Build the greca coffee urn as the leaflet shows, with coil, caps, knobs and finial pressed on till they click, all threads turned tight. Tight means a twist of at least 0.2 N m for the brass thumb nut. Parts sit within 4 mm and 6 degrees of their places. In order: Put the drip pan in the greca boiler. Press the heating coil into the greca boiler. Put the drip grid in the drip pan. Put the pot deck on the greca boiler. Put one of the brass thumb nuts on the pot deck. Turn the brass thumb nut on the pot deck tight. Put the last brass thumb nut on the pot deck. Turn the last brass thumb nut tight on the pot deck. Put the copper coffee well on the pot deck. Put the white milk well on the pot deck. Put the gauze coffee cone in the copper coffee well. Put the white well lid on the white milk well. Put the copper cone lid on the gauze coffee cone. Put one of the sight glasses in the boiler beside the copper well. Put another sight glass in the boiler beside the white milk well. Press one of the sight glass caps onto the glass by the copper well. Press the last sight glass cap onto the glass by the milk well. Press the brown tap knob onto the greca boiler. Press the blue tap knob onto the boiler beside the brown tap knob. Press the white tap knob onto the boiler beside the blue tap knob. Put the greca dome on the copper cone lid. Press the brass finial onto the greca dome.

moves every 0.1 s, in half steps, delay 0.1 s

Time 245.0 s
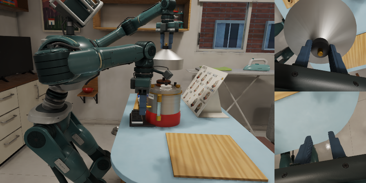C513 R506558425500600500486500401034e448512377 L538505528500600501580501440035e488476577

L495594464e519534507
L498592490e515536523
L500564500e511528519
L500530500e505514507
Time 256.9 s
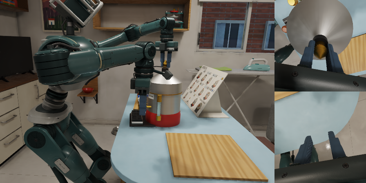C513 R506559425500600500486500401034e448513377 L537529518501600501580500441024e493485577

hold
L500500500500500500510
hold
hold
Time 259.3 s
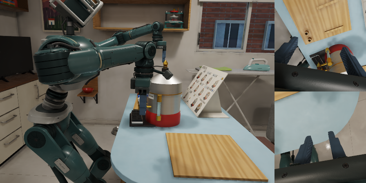C513 R506558425500600501486501401034e448512377 L532529588500600500580500440090e469493623

hold
hold
hold
hold
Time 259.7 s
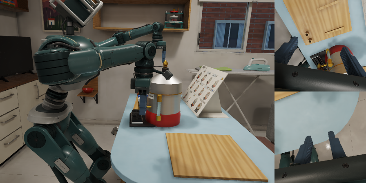C513 R506558425500600500486500401034e448512377 L532529588500600500580500440090e469493623

hold
hold
hold
hold
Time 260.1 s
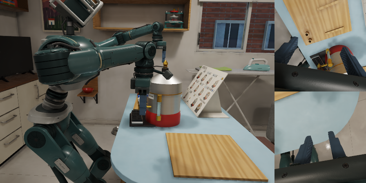C513 R506558425500600500486500401034e448512377 L532529588500600500580500440090e469493623

hold
hold
hold
hold
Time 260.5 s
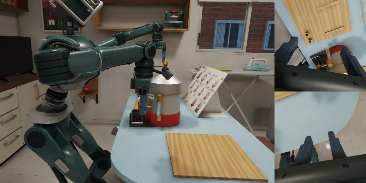C513 R506558425500600500486500401034e448512377 L532529588500600500580500440090e469493623

done
